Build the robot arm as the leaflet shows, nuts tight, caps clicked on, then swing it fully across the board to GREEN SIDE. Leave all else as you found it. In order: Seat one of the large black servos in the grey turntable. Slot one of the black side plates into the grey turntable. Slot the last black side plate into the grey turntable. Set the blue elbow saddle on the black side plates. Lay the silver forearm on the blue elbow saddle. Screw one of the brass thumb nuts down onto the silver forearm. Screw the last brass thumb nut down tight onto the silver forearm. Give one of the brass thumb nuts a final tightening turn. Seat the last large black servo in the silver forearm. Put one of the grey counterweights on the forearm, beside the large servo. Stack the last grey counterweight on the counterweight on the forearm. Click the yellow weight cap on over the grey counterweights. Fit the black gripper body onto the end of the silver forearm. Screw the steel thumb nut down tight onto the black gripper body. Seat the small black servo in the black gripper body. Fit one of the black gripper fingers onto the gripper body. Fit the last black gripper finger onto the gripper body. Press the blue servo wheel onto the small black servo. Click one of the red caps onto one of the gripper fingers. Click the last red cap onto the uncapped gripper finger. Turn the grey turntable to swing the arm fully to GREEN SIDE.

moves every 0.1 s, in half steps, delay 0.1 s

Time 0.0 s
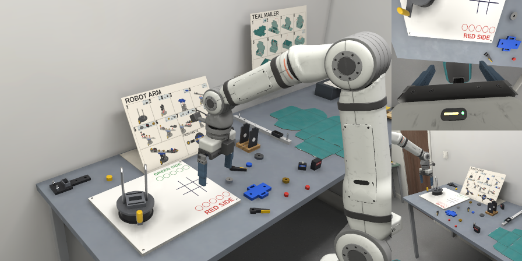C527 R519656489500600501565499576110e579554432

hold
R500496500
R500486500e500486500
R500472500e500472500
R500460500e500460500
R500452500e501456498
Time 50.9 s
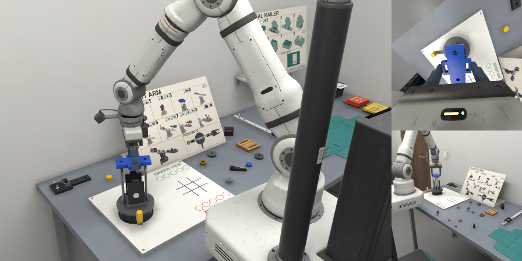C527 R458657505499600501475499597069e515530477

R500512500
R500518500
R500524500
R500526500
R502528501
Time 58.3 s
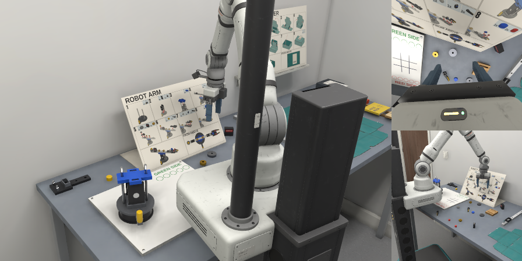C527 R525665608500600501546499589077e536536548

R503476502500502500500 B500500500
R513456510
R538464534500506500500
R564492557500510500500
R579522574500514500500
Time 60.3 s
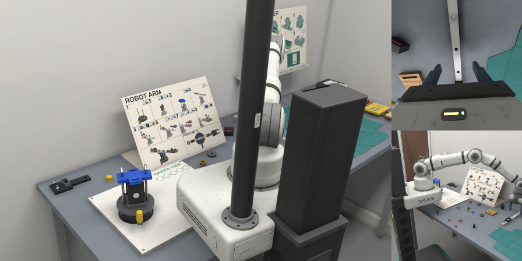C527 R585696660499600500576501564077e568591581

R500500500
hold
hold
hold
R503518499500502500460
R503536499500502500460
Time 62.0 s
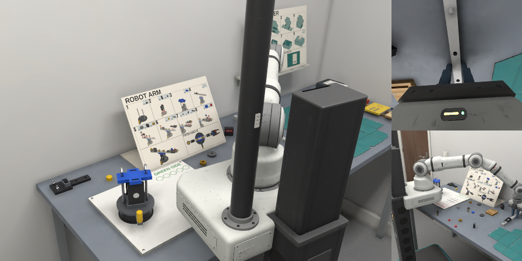C527 R585706660499600500577500564020e568598583

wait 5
R500498500
R500496500
R500488500
R500472500
R499448497500506500500
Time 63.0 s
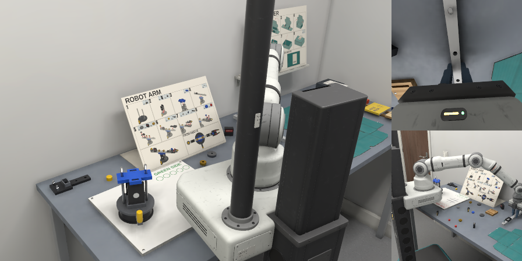C527 R585704660499600500577500564019e568598583

R495418492500512500500
R483400478500516500500
R466400459500520500500
R449416437500524500500
R435440419500526500500
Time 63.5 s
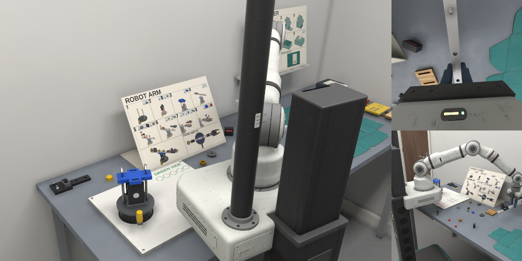C527 R580683654500600501585500553019e566577578

R427460407497528501500
R425472403497530501500
R423478402497532501500
R423480402498532499500
R423478402498534499500
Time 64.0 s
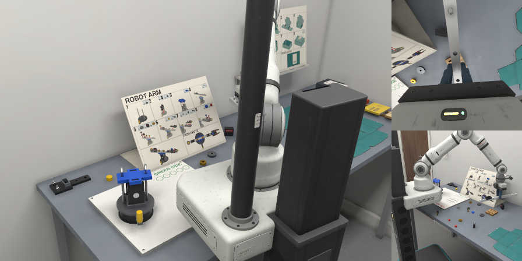C527 R560674630500600501596500527019e555552564

R422478404499536502500
R422480404499538502500
R423480402499538502500
R423480402497538501500
R424478405497538501500
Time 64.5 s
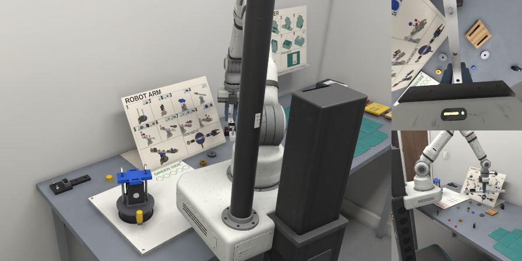C527 R540668605500600502600500494019e544537549

R424478405500540500500
R424478405500540500500
R422480404499540502500
R422480404497540501500
R424480405497540501500
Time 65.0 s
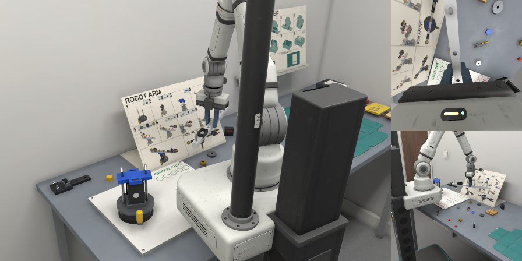C527 R519663580500600502591501458019e534526533

R424478405499538502500
R424480405499538502500
R422480404499536502500
R422480404499536502500
R422478404499536502500
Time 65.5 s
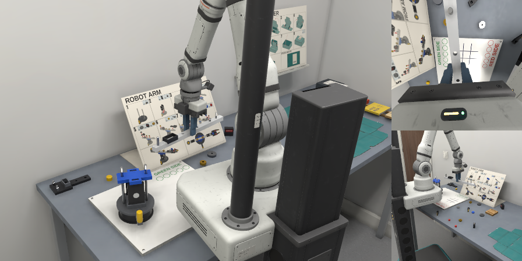C527 R498658554500600502571501429019e528520515

R421478406497534501500
R421480406497532501500
R421480406499530502500
R422478404500528500500
R421478406497526501500
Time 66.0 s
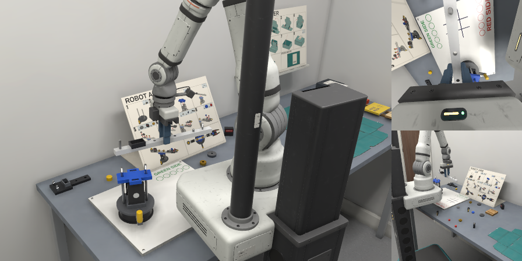C527 R478653529500600502546502411019e524518501

R420480405497524501500
R426492413499522502500
R438512425499518502500
R457530448497512501500
R477538477498506499500
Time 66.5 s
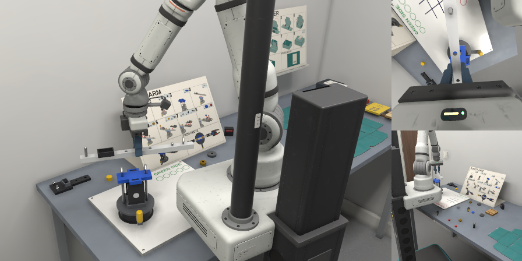C527 R460652507500600501527501404019e517519493

R490530494
hold
R500502500
hold
hold
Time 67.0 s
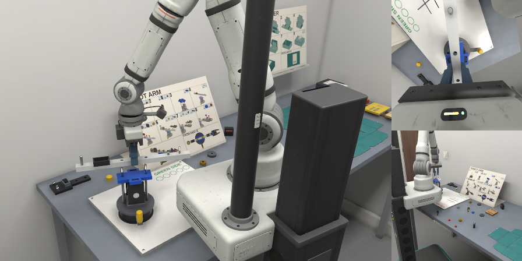C527 R458657505500600501526501403019e510521494

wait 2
R497502498502500501500
R495508497
R497512498
R498512499
R500516500
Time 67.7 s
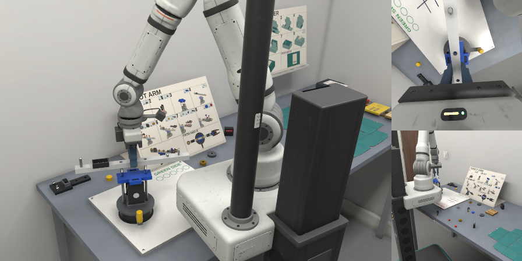C527 R457659505500600501526502403019e508522494

R501522498
R500528500
R500528500
R502526501
R502532501500502500500
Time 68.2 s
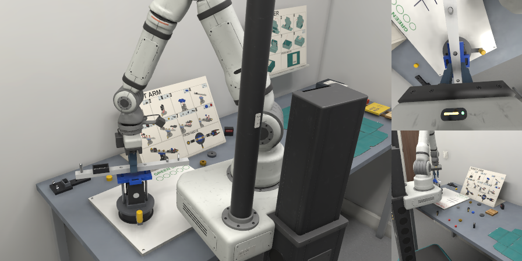C527 R457663505499600501526502403020e503524495

hold
R500506500
hold
hold
hold
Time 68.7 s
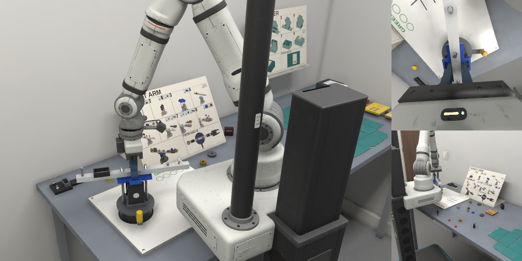C527 R457667505499600501525502403019e500526495

hold
hold
hold
R500502500497498501500
R501506498
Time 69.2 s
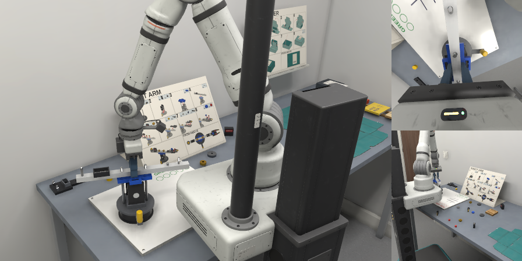C527 R457667505499600501525502403019e500526495

hold
hold
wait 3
R500500500500500500510
R500500500500500500507
hold
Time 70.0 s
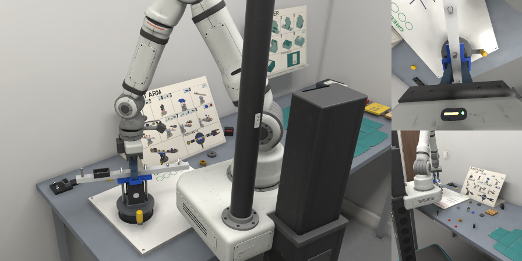C527 R457668505499600500526501403020e500526496

hold
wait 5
R500498500
R500486500
R500468500
R502440504499494502500
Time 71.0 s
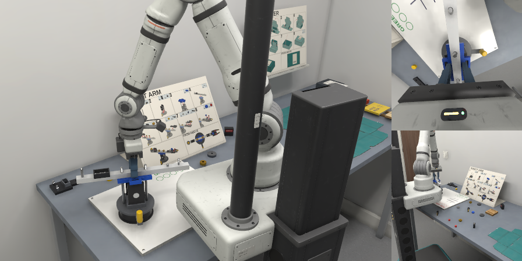C527 R457666505499600500526501403026e501526495

R509414512499486502500
R526422534500474500500
R549462567500464500500
R564508592501456498500
R567536599501450498500
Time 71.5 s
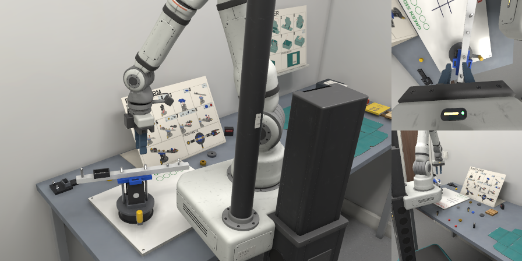C527 R465651515498600500546501411026e518519495

R568550597501444498500
R569554595500440500500
R570554596500438500500
R568554597503438499500
R568554597503438499500
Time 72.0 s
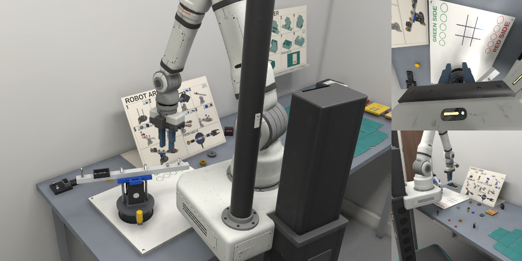C527 R483664540499600499585501447026e517522511

R568554597503436499500
R568554597502438501500
R568554597502442501500
R568554597503446499500
R568554597503450499500
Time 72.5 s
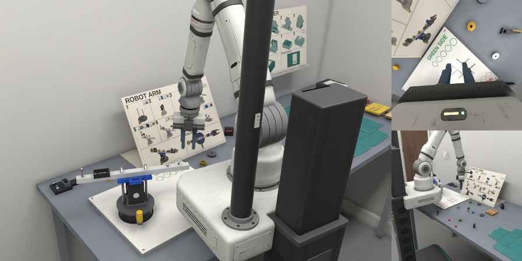C527 R501678566498600499600502499026e518531534

R561560588503456499500
R549572569503464499500
R531572545501476498500
R515560521501488498500
R505538508
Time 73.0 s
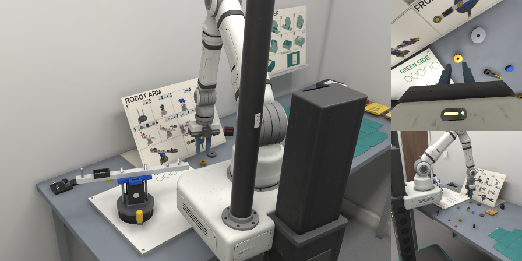C527 R514695584499600499595501531026e524546555

hold
R500504500
hold
hold
hold
R500510500500500500514
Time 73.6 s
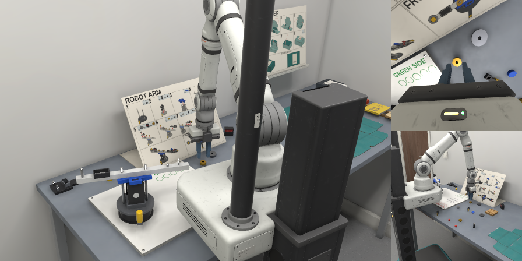C527 R514698584499600500595500532026e523550559

R500520500502498501500
R500526500
R501526498
R501524498501500498500
R500522500
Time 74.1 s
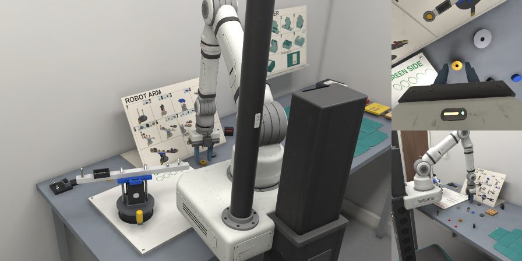C527 R514704584499600501595501532040e522554562

R500512500
R500504500
hold
hold
R500500500500500500460
hold
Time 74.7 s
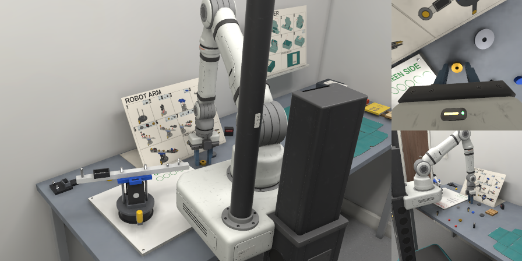C527 R514706584500600501595500532040e521557564

hold
hold
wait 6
R500498500
hold
R500494500
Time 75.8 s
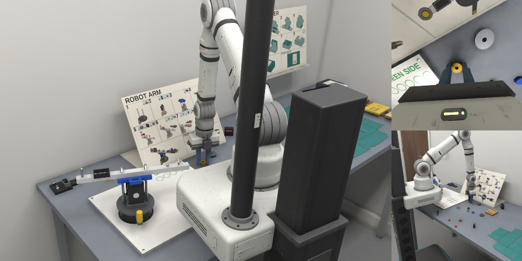C527 R514706584500600501595500532025e521557564

R501478498500496500500
R498460496500490500500
R489438484500470500500
R476424469500450500500
R463430452500438500500
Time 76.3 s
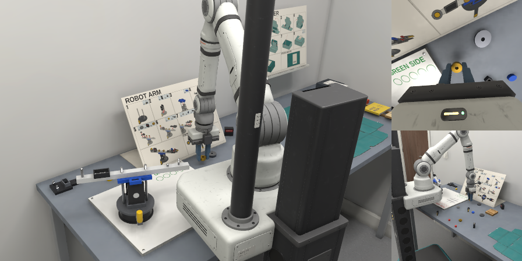C527 R513698583500600501591500542025e522550558

R455448443500432500500
R453462442500430500500
R456466445500430500500
R458470446498430499500
R459472447498430499500
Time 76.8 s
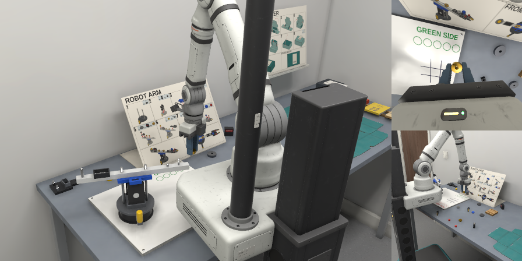C527 R502684569500600502550499587025e516537542

R460472450499432502500
R463472452499432502500
R465474453500430500500
R464474455500430500500
R464474455498430499500
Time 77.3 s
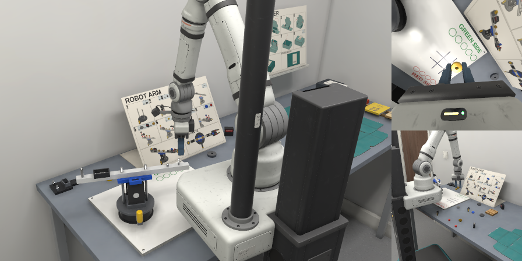C527 R492677556499600501487499599025e512531529

R465474453498430499500
R464476455500430500500
R466476456499432502500
R466474456499432502500
R466474456500430500500
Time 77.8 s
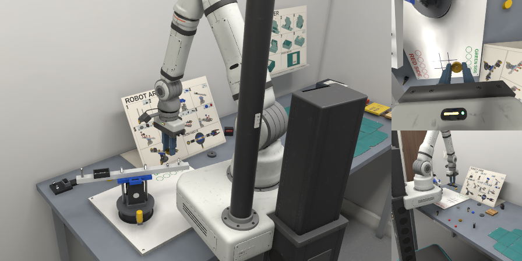C527 R482670544499600501430499571025e511526518

R464474455500430500500
R462474454498430499500
R462474454498430499500
R463474452499430502500
R462472451499430502500
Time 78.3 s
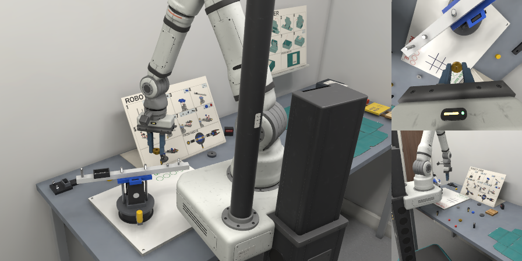C527 R472663531500600501401500514025e511523508

R460472450500432500500
R458470446498432499500
R456468445498430499500
R455466440500430500500
R449468437499432502500
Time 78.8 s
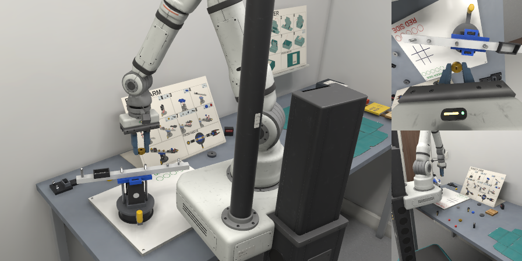C527 R461655518500600501412501452025e512521499

R448484436497436501500
R453504442498444499500
R471524464500464500500
R488532486499484502500
R501522498
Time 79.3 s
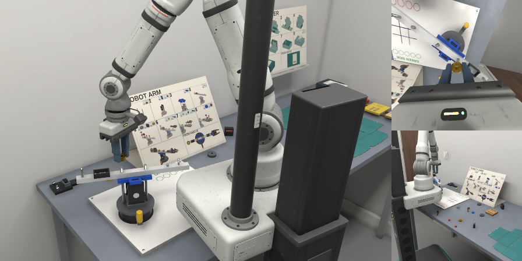C527 R449654503500600501448501414025e507523492

R502508501
hold
hold
hold
R499504502
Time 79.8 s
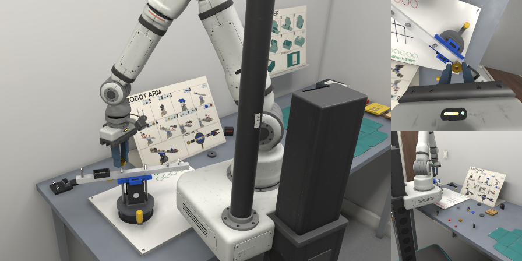C527 R449657502499600500450500413025e505524493

R499508502
R500514500
R500516500
R500518500
R500518500499508502500
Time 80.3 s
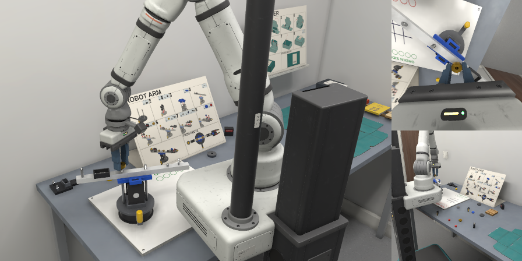C527 R449660503500600500450500414025e502525493

R500514500499548502500
R500506500500592500500
R500504500498616499500
R500504500498620499500
R500504500500620500500
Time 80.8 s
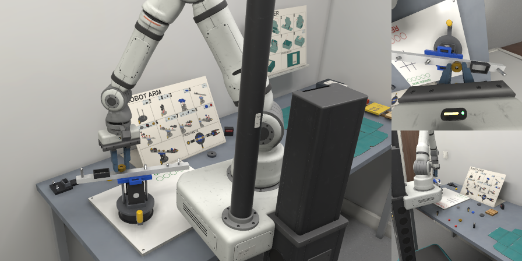C527 R449662503499600500407499463024e501526494

R500504500501620498500
R500504500501622498500
R500504500500622500500
R500504500500620500500
R500504500500620500500
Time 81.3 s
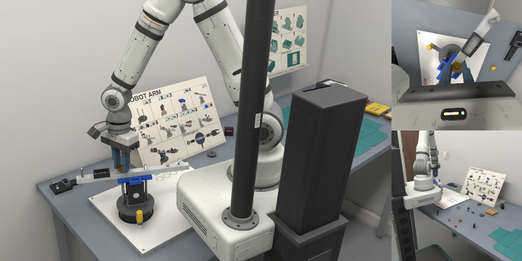C527 R449662503499600500425499566024e501526494

R498504499500622500500
R498504499500622500500
R499504502500620500500
R499504502500620500500
R499504502500622500500
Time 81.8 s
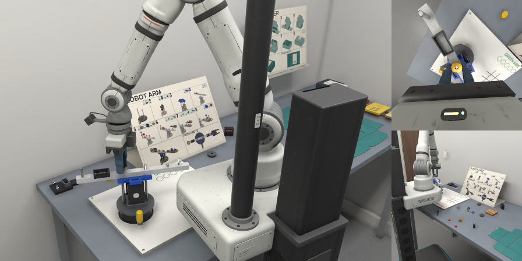C527 R449662502499600501525500597024e501526494

R499504502500622500500
R499504502500620500500
R499504502500620500500
R499504502500622500500
R499504502500622500500
